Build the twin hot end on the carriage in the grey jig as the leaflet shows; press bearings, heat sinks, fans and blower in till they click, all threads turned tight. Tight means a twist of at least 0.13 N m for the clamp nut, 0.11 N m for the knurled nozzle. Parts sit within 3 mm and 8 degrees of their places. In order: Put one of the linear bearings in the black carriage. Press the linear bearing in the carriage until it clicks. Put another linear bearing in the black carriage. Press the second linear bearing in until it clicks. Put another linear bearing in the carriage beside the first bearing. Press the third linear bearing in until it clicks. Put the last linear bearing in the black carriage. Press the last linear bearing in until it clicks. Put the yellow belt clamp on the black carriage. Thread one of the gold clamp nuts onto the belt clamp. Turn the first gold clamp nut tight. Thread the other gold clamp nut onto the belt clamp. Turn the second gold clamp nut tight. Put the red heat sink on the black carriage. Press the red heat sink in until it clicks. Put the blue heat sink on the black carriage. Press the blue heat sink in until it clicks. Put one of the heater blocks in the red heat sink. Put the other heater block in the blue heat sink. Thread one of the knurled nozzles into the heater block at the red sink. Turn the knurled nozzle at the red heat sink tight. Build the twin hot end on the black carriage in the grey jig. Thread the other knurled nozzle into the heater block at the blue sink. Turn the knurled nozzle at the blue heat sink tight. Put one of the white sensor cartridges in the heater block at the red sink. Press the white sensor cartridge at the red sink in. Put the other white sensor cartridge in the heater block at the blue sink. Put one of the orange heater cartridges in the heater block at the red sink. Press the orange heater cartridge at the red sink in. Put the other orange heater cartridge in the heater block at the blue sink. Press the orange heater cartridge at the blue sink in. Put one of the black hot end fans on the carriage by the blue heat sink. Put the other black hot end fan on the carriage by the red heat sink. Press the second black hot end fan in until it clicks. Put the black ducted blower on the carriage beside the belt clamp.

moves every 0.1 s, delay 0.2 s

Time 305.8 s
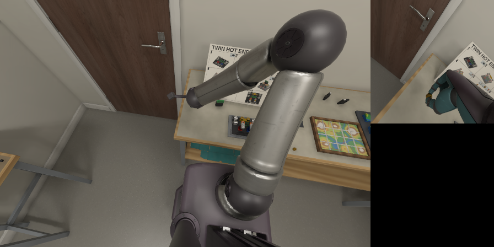C562 R511663372500600502509498600003t516533624i516557625m507545563r490543556l478542551e550539314

R501499499 B479438500
B479436500
B478436501
B479437500
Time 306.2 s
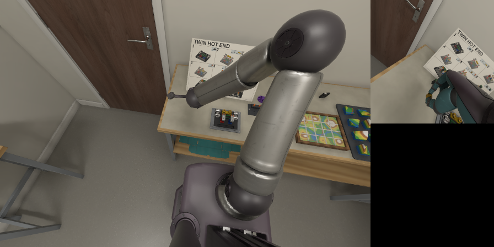C562 R512664368500600503509497600003t516533624i516557625m507545563r490543556l478542551e550540311

B480440500
B481445500
B483452501
B486459501
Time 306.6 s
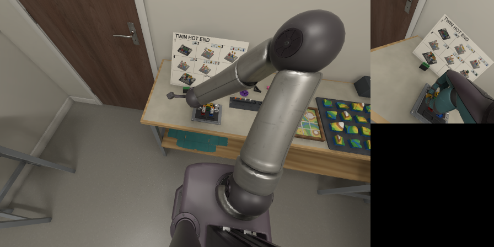C562 R511660368500600503509497600003t516533624i516557625m507545563r490543556l478542551e549536311

B489466500
B492475500
B495485500
hold
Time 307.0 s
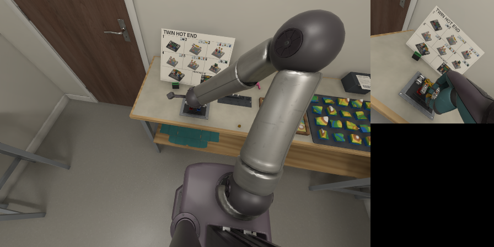C562 R511667367500600503509497600003t516533624i516557625m507545563r490543556l478542551e550543310

hold
hold
hold
hold
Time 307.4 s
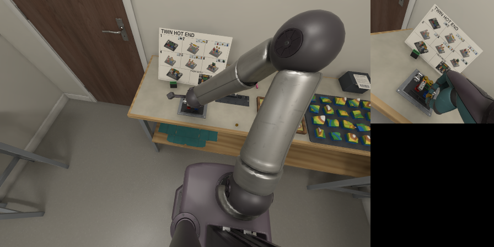C563 R510666368500600503509498600003t516533624i516557625m507545563r490543556l478542551e551542309

hold
hold
R501499499500499500500
R501495500500495500500
R501492501500489500500
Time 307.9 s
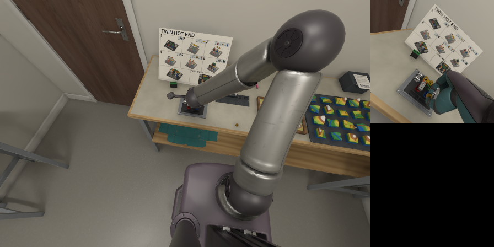C562 R510667367500600503508497600003t516533624i516557625m507545563r490543556l478542551e552543309

R501492502500483500500
R500495503500480500500t500518494
R499498504500478500500
R499499505500477500500
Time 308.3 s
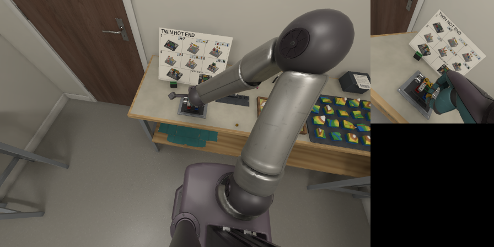C562 R510665368500600502496498600003t516533624i516557625m507545563r490543556l478542551e554542307

R500501504500477501500
R500501504500477501500
R500501504500477501500
R500501504501477500500
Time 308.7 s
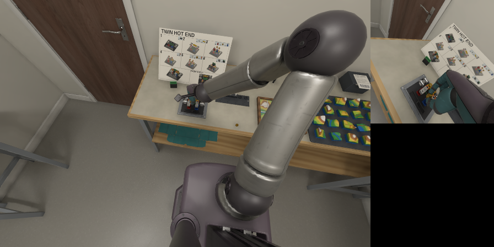C562 R509665369500600502472498596003t514533624i516557625m507545563r490543556l478542551e558542306

R500501504501477500500
R499501504500477500500
R499501505500477500500
R499502504500477500500t503518494i503483494
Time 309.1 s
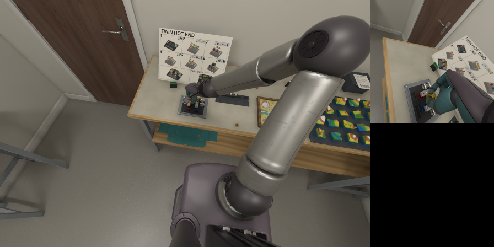C562 R509665371499600502443498582003t514533624i516557625m507545563r490543556l478542551e564545308

R500502504500477501500
R500502504500477501500
R500502504500477500500e503511512
R499502504500477500500e500511512
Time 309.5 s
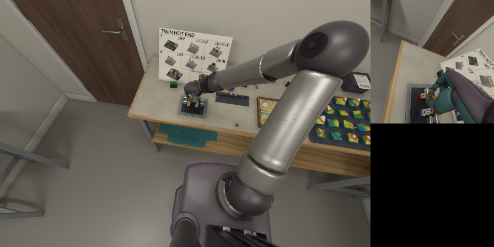C562 R508666373498600501422498562003t514534624i516558626m507545563r490543556l478542551e568548312

R499502504500477500500
R500503504500477500500
R500503504500477500500
R499503503500477500500
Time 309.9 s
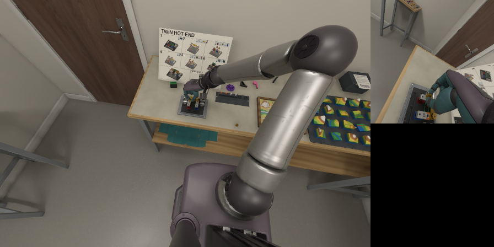C562 R508667375498600501407498537003t515534624i516558626m507545563r490543556l478542551e569553316

R499503503500477500500
R499503503500478500500
R500503503500478500500
R499504503500477500500
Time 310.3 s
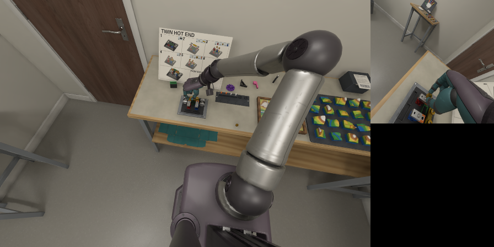C562 R507669376498600500400498509003t515534624i516558626m507545563r490543556l478542551e569558321

R500504502500477500500
R500504502500477500500
R500504501499477500500
R500505500499478500500
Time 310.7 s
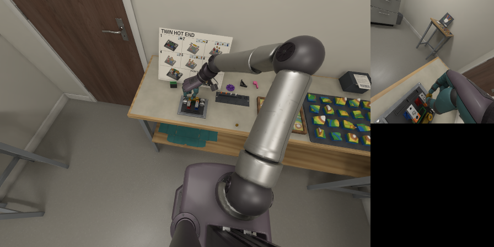C562 R507670378498600500402498481003t515534624i516558626m507545563r490543556l478542551e567564326

R500508500500482500500
R500511499500487500500
R501508499500492500500
R501504499t503517494i503482493
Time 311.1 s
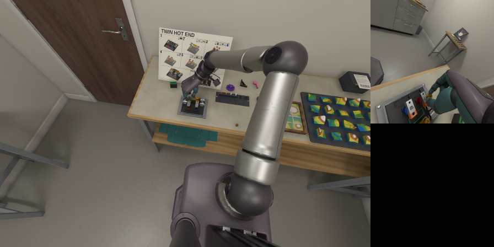C562 R507672378498600498411498455003t515534624i516558626m507545563r490543556l478542551e565571331

hold
hold
hold
R500499499
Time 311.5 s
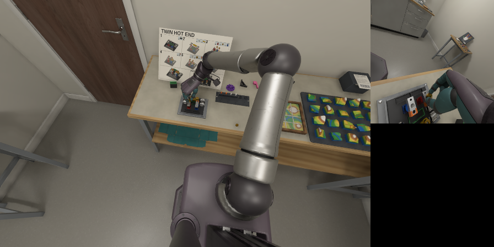C562 R507675378498600498414497449003t515534624i516558626m507545563r490543556l478542551e564573333

R499500500501501500500
R499501500
R500502499
R501503499
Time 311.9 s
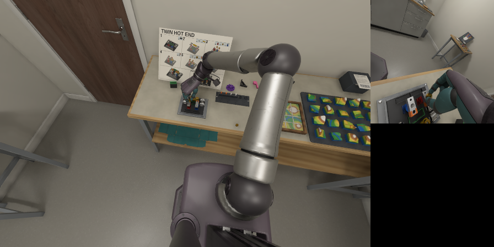C562 R507675378498600498414498449003t516534624i516558626m507545563r490543556l478542551e564573333

R501503499
R501503499
hold
hold
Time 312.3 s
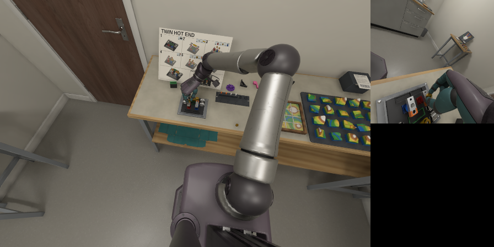C562 R506676379498600499414498450003t516534624i516558626m507545563r490543556l478542551e564574333

hold
R501502498500502500500
R501503498500504500500
R501503498500510500500
R501503498500515500500e503492495
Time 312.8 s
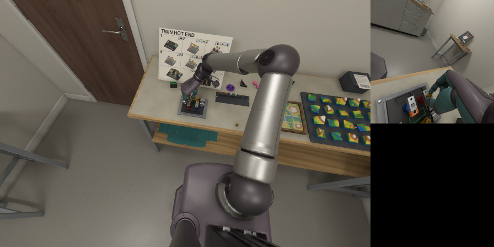C562 R506677379498600499413498451003t516533624i516557626m507545563r490543556l478542551e564574333

R501502499500520500500
R501502499500522500500
R501502499500523500500
R501502499500523500500
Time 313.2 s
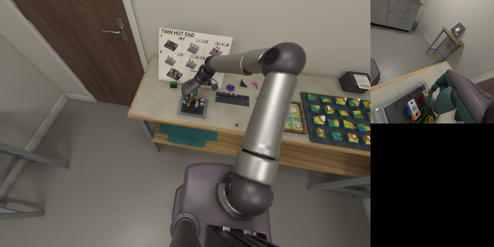C562 R506677379498600499405498468003t515533624i516557626m507545563r490543556l478542551e565571332

R501502499500523500500
R501502499500524500500
R501502499501524500500
R501502499501524500500
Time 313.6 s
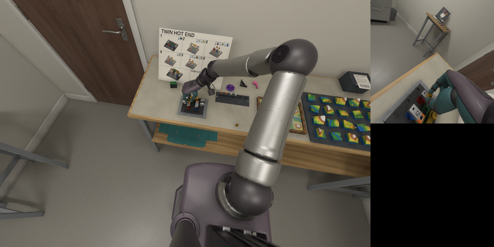C562 R506677379498600500400498495003t515533624i516557626m507545563r490543556l478542551e567567328

R501502499500523500500
R502502499500523500500
R502502499500523500500
R502502499500524500500
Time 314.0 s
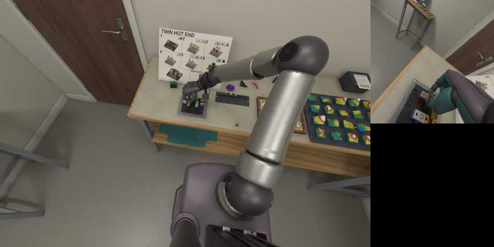C563 R506676380498600501403498526003t515533624i516557626m507545563r490543556l478542551e568562325

R501502499500524500500
R501502498500524500500
R502502498500524500500
R502502499500523500500
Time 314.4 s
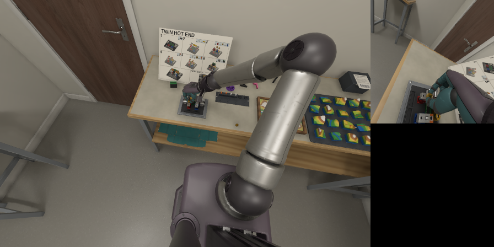C563 R507676380498600501415498552003t515534624i516557626m507545563r490543556l478542551e568559322

R502502499500523500500
R502502498500522500500
R502502498500516500500
hold
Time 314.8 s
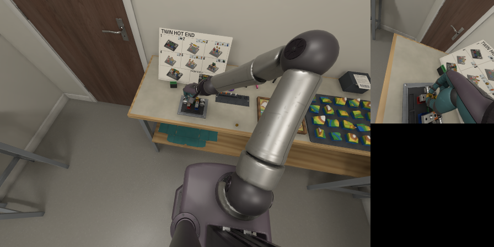C563 R507676380498600502433497574003t515534624i516558626m507545563r490543556l478542551e567556321

hold
hold
R501499499500500500500
hold
hold
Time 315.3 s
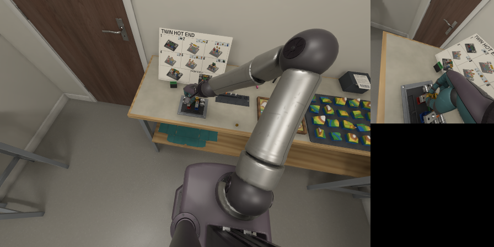C562 R507677379498600502439497579003t515534624i516558626m507545563r490543556l478542551e567557321

hold
R501499499
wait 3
Rt502516495
Rt501508498i501492497
Rt500499500i500501500
Rt500498500i500502500
Rt500496500i500504500
Rt500496500i499504500
hold
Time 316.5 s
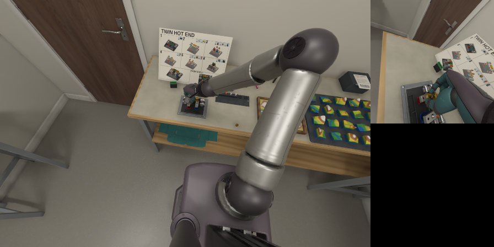C562 R507677379498600502439497579006t515531624i516560626m507545563r490543556l478542551e566556320

Rt500500499i499503500m500500502r500498502l500499502
Rt500501500m500499507r500499504l500499503
Rm500499505r500497505l501497504
Rm499499508r500499506l501499505
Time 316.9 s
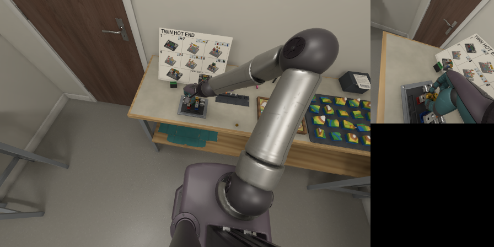C562 R507677379498600502439497579010t515529624i515564626m507544563r490542557l478541552e566556320

R500500498500495500500l500500503
R501502498500487500500m499500505r500501503l500500503
R502502498501481500500m500500502r500500502
R502501499501478500500m500501502r500500502l500500502
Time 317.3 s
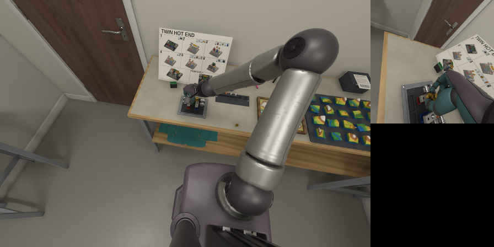C562 R506677379498600502437497577010t515529624i515565626m506543572r490540564l478540557e566556320

R501499499501477500500
R500498499500476500500
R501498498500476500500l501500501
R501498499500477500500
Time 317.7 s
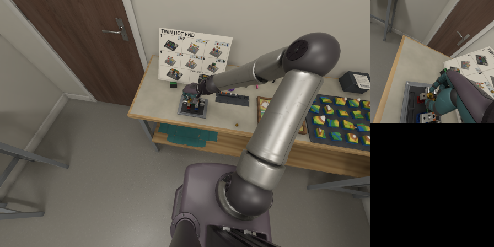C562 R507677379498600502420497560010t515529624i515565626m506543574r490540565l478539559e570559321

R501499499500477501500
R500499499500477501500
R501499498500482501500
R501498498500489500500
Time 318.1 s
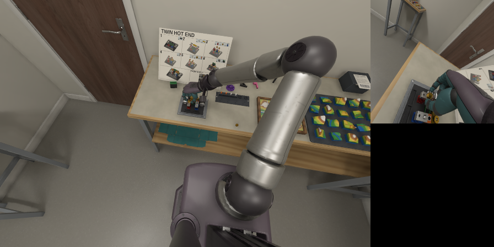C562 R507677379497600501405497531010t515529624i515565626m506544574r490540566l479539560e572562323

hold
hold
hold
hold
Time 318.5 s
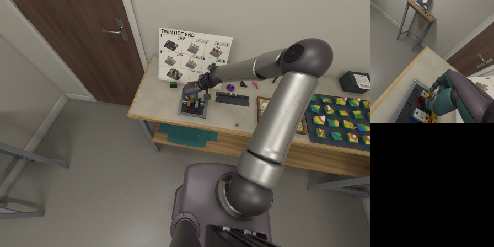C562 R507677378497600501402497518010t515529624i515565626m506544574r490540566l479539560e572564324

hold
R500500499
R499500499
hold
R500499499
hold
hold
R501499500
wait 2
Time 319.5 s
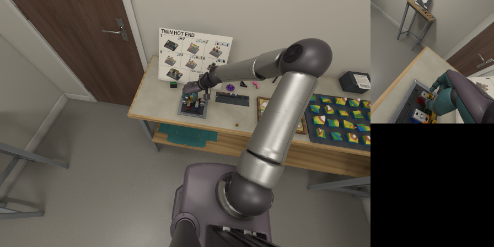C562 R506677378497600501402497518010t515529624i515565626m506544574r490540566l479539560e572564325

hold
Rt500505500i501493499
hold
Ri501493500
Rt500501500i500499500
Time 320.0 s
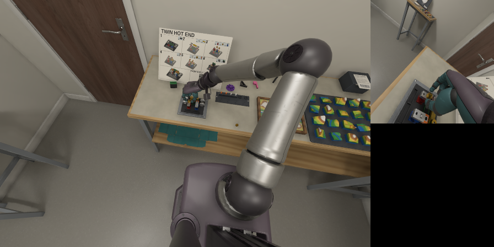C562 R506677379497600501402497518009t515530624i515564626m506544574r490540566l479539560e572564325

Rt500504498i501495498m500500499r500500499l500500499
Rt500506498m500500497r500500497l500500497
Rt500507498i501494498
Rm500500497r500500497
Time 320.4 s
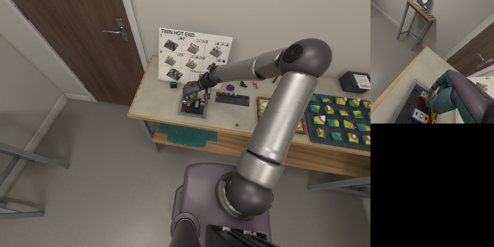C562 R506677379497600501402497518005t515532625i516560626m506544574r490540566l479539560e572564325

Rm500500497r500500497l500500498
Rt501506499m500500497l500500498
Rm500500497r500501497l500501498
hold
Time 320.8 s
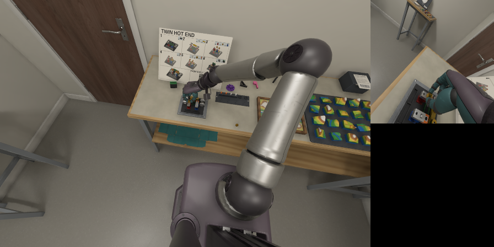C562 R506677379497600501402497518004t515533624i516559625m506544571r490540562l479539557e572565325

Rm500500498l500501498
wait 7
Rt500502499i500498499m500500501r500500501l500500501
Rt500496500i500504500m500500502r500500502l500500502
Rt499495500i502505500m500500503r500500503
Rt494497500i505503500m500500503l500499502
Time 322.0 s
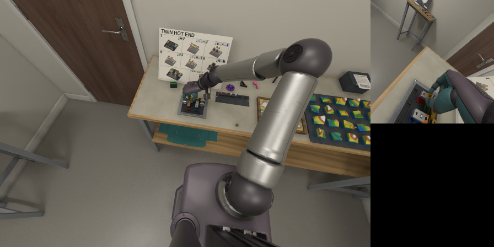C562 R506677379497600501402497518004t515533624i516560625m506544567r491541560l478541554e572565325

Rt490501500i509499500m500500503r500499503l500499502
Rt488505500i511495500
Rt492507500i508494500m500500502
Rt498508500i502493500r500500501l501500501
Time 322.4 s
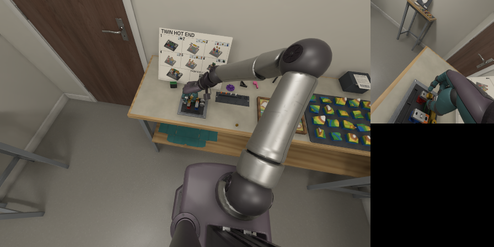C562 R506677379497600501402497518008t508530624i523562625m506544571r491541563l478540556e572564325

Rt504508500i497492499
Rt507508499i495492498m500500501r500500501
Rt507504500i496495499l500500501
Ri497497499r500500501
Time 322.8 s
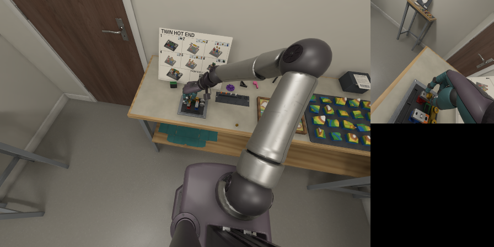C562 R507677379497600501402497518000t504538625i526554625m506544573r491540564l479540558e572565325

Rt507503499i497497498
Rt507503499i496497498
Rt509503498i496497498m500501501
Rt509504498i495497498
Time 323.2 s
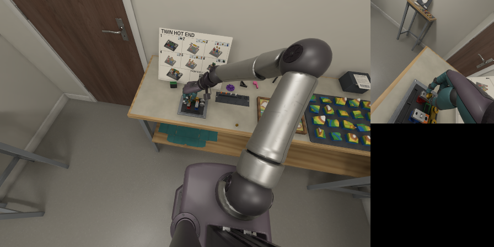C562 R506677379497600501402497518000t506537625i524555625m506544573r491540565l479540558e572565325

Rt509505498i495496498
Rt508506498
Rt507507498r500500501
Rt504499500i499501500
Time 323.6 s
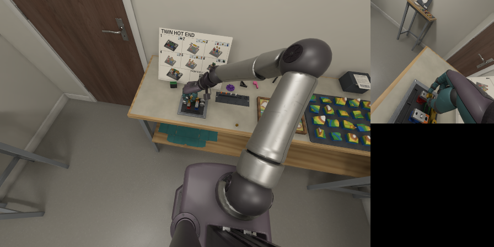C562 R506677379497600501402497518003t511534624i518558625m506545574r491540565l479540558e572565325

Rt503496500i499504500
Rt501495500i499505500
Rt497497500i503503500l500500501
Rt491500500i508500500
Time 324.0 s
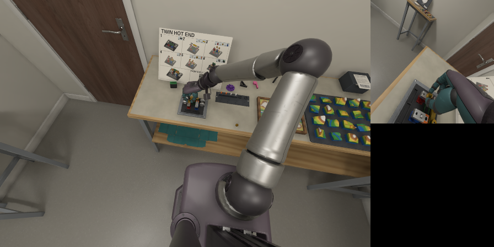C562 R506677379497600501402497518007t516531624i516561625m506545574r491540566l479540558e572565325

Rt488505500i512496500
Rt488507500i510494500
Rt495507500i505494500
Rt502508500i499493499
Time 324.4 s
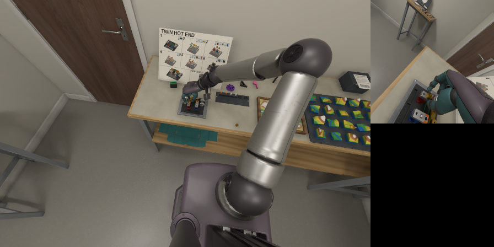C562 R506677379497600501402497518007t506531625i525561625m506545574r491540566l479540559e572565325

Rt506508499i495492498
Rt507505500
Ri497496499
Rt506503499i497497499
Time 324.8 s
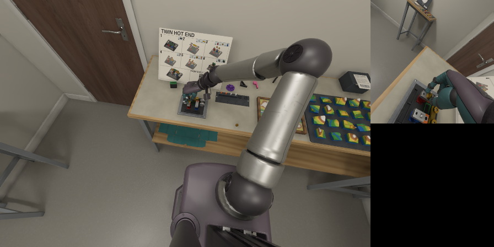C562 R507677379497600501402497518000t505538625i526554625m506545574r491540566l479540559e572565325

Rt507503499
Rt508503498i496497498
Rt509504499i496497498
Rt509505498i495496498
Rt509506498i495495498
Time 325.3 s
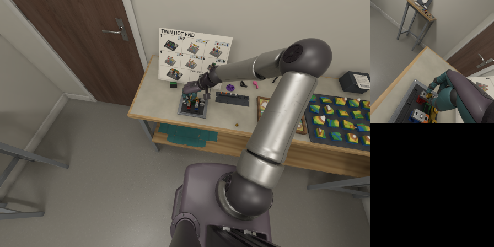C562 R506677379497600501402497518000t506536625i523556626m506545574r491540566l479540559e572565325

Rt508506498
Rt505500500i498501500
Rt503497500i499503500
Rt502496500i499505500
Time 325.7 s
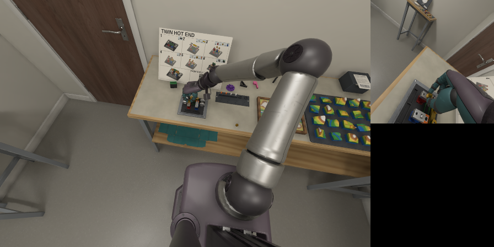C562 R506677379497600501402497518004t512533624i517559625m506545574r491540566l479540559e572565325

Rt499496500i501504500
Rt493499500i506502500
Rt489503500i511498500
Rt488506500i512494500
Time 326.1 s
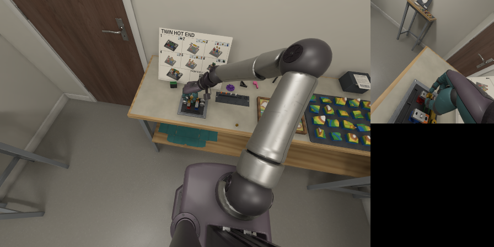C562 R506677379497600501402497518009t516530625i515562625m506545574r491540566l479540559e572565325

Rt492507500i507493500
Rt499507499i501493499
Rt505508499i496492498
Rt507508499i495492498
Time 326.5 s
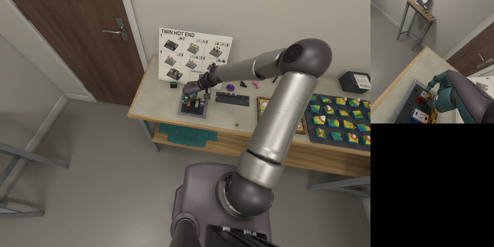C562 R506677379497600501402497518005t504533625i527560626m506545574r491540566l479540559e572564325

Rt506504500i496496499
Rt506504500
R500500499t507503499i497497498
Rt508503499i497497498
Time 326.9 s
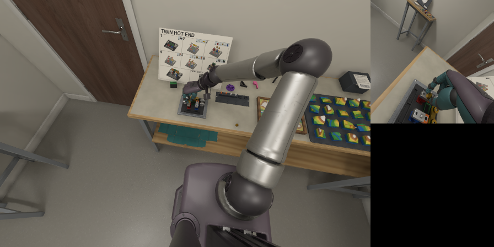C562 R506677379497600501402497518000t505538625i525555625m506545574r491540566l479540559e572565325

Rt509503498i496497498
Rt509504498i495497498
Rt509505498i495496498
Rt509506498
